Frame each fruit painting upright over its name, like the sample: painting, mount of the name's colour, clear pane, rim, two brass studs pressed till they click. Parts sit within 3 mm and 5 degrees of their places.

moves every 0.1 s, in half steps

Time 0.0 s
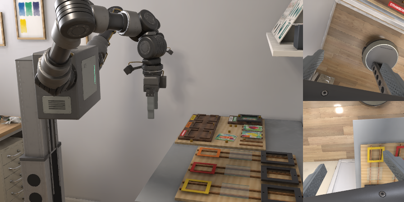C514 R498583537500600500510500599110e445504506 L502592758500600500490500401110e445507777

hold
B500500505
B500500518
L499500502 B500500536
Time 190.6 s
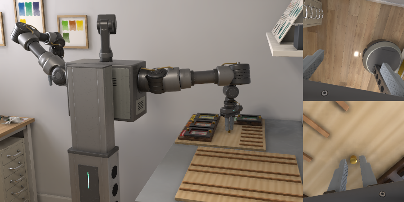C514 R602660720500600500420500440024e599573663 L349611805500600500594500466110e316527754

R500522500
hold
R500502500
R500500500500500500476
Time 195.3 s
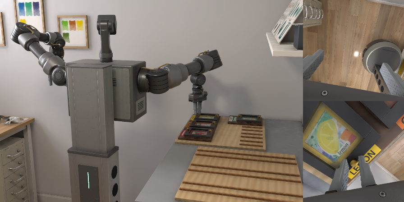C514 R566653783500600500420500440021e576564726 L349611805500600500594500466110e316527754

R499488502
hold
hold
R500502500500500500479
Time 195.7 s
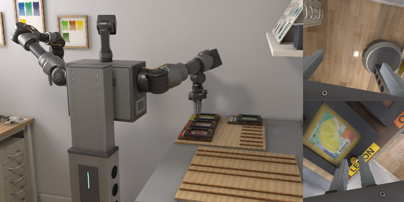C514 R566652783500600500420500440021e576563726 L348611805500600500594500466110e316527754

hold
hold
hold
hold
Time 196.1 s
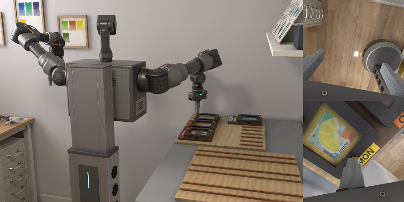C514 R566652783500600500420500440000e576563727 L348611805500600500594500466110e316527754

R500506500
R501514498
R501518498
R501522498
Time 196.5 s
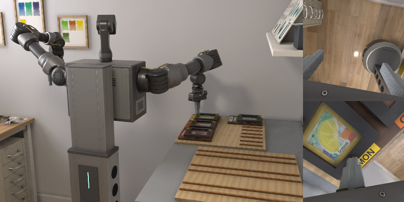C514 R566653783501600501420501440000e576564727 L348611805500600500594500466110e316527754

R500528500
R501534498
hold
hold
hold
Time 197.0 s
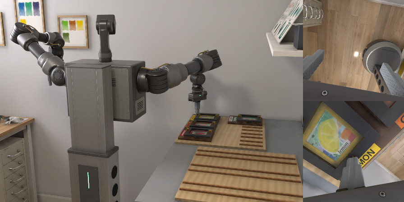C514 R566653783501600501420501440000e576564727 L348612804500600500594500466110e316527754

R500532500
R500530500
R501510498
R498484495498500504540
R485454472499500502540e512458473
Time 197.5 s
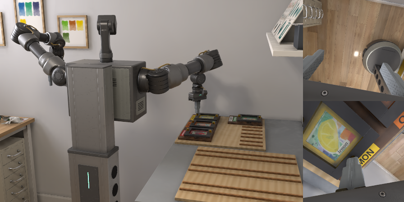C514 R565651783500600500420500440006e576564726 L349612805500600500594500466110e316527754

R471430444500500500540e517434455
R461426425500500500540e518428444
R457432419500500500540e517436441
R459438419499500502540e517448441
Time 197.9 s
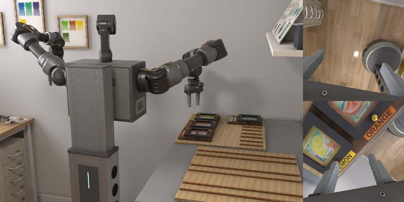C514 R557636767500600501420501440063e580550715 L348611805500600500594500466110e316527754

R462444426499500502540e511450445
R468452436497500501539e501450455
R474462450e499462468
R484478474e500482482
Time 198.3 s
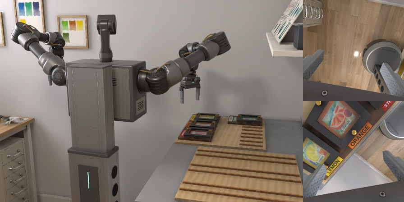C514 R551627756500600500420500440110e581540705 L349611805500600500594500466110e316527754

R495492493e501494494
hold
R502502501500500500500
hold
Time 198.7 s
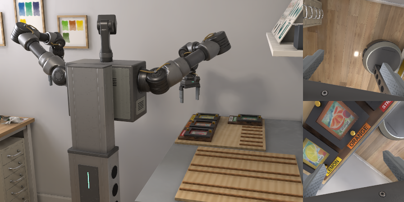C514 R551627755500600500420500440110e581540704 L349611805500600500594500466110e316527754

hold
hold
hold
hold
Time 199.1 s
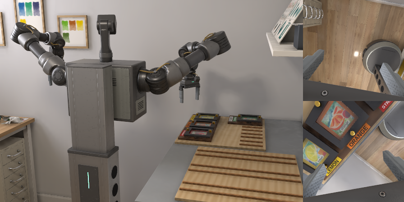C514 R551626755500600500420500440110e581540704 L349611805500600500594500466110e316527754

hold
hold
hold
hold
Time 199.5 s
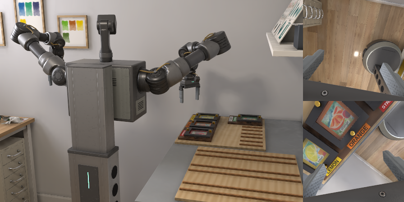C514 R550626754500600500420500440110e581540704 L348611805500600500594500466110e316527754

hold
hold
hold
hold
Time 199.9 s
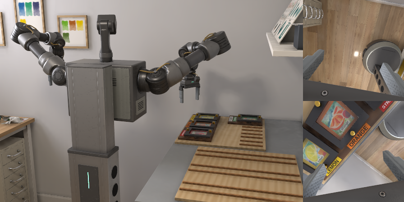C514 R551627755500600500420500440110e581540704 L349611805500600500594500466110e316527754

done
